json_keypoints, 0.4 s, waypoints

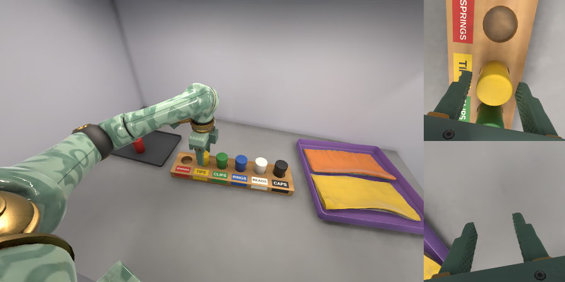R 433 -271 908, 1 -1 -100, -99 -14 -1, 45. L 507 277 866, 0 0 -100, 97 24 0, 54. Base. Head 32 41. Camera 178 44 1287, 64 39 -66, 52 -85 0
{"right": {"points": [432.7, -269.9, 1027.7, 465.4, -266.3, 907.8, 401.5, -275.6, 907.5]}, "left": {"points": [506.1, 276.9, 986.3, 542.6, 285.7, 866.4, 470.7, 268.0, 866.1]}, "base": [0.0, 0.0, 0.000], "head": [0.550, 0.722]}

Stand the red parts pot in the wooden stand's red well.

{"right": {"points": [432.6, -269.8, 1027.8, 465.3, -266.2, 908.0, 401.4, -275.5, 907.6]}, "left": {"points": [503.4, 286.6, 1025.0, 540.0, 295.4, 905.2, 468.1, 277.8, 904.8]}, "head": [0.548, 0.723]}
